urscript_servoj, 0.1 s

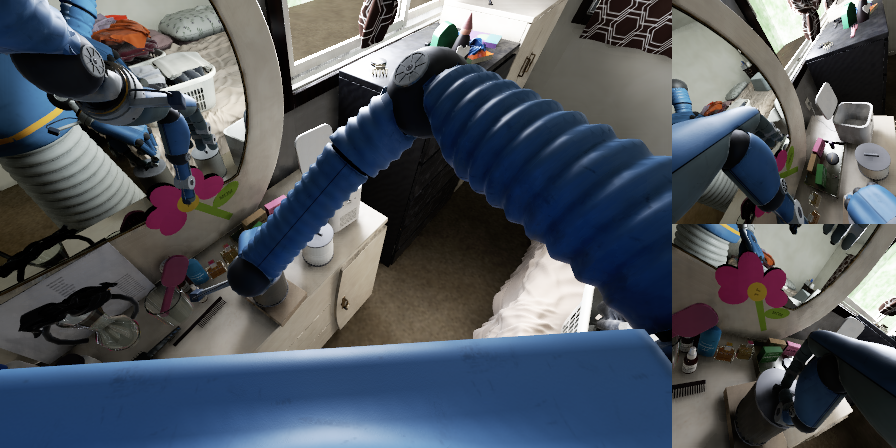R joints 92 -15 47 98 41 70 -49, 529 185 971, 10 0 -99, 99 13 10, 0, tips 29 60 175, 33 88 178, 11 72 101, -19 69 90. L joints 152 2 -2 125 -3 10 1, 629 285 1279, 0 0 -100, -100 0 0, 154, tips 26 17 196, 37 -167 198, 7 -168 200, -22 -169 194. Torso joints 539. Camera 99 -1 1697, 63 -4 -78, -6 -100 0
servoj([1.5980, -0.2617, 0.8206, 1.7064, 0.7091, 1.2174, -0.8522]) # right
rq_move(255) # right
set_thumb([0.029, 0.060, 0.175]) # right
set_index([0.033, 0.088, 0.178]) # right
set_middle([0.011, 0.072, 0.101]) # right
set_ring([-0.019, 0.069, 0.090]) # right
servoj([2.6608, 0.0327, -0.0282, 2.1887, -0.0600, 0.1807, 0.0171]) # left
rq_move(0) # left
set_thumb([0.026, 0.017, 0.196]) # left
set_index([0.037, -0.167, 0.198]) # left
set_middle([0.007, -0.168, 0.200]) # left
set_ring([-0.022, -0.169, 0.194]) # left
set_torso([0.539])

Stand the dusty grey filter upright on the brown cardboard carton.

servoj([1.5829, -0.2474, 0.8277, 1.7083, 0.6844, 1.2227, -0.8531]) # right
set_thumb([0.031, 0.069, 0.171]) # right
set_index([0.035, 0.079, 0.173]) # right
set_middle([0.011, 0.072, 0.102]) # right
set_ring([-0.019, 0.068, 0.091]) # right
servoj([2.6628, 0.0327, -0.0285, 2.1872, -0.0603, 0.1756, 0.0169]) # left
set_torso([0.538])
